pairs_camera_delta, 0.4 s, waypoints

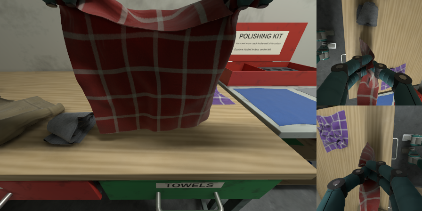R 108 -127 122, -1 68 74, 1 74 -68, 0, tips 0 -6 145, 12 2 146, -12 4 148. L -112 -130 123, 0 67 75, 0 -75 67, 0, tips 0 7 145, 12 -3 147, -12 -4 146. Base. Head 0 33. Camera 1054, 0 -84 -54

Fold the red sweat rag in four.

R: position x=+0 y=+0 z=+0 rotation rx=+0.0 ry=+0.0 rz=+0.0 thumb thumb_x=+0 thumb_y=+22 thumb_z=-12 index index_x=+0 index_y=-17 index_z=-9 middle middle_x=+0 middle_y=-19 middle_z=-10 | L: position x=+0 y=+0 z=+0 thumb thumb_x=+0 thumb_y=-20 thumb_z=-12 index index_x=+0 index_y=+17 index_z=-9 middle middle_x=+0 middle_y=+15 middle_z=-8 | base forward=+0 left=+0 turn_left=+0.0
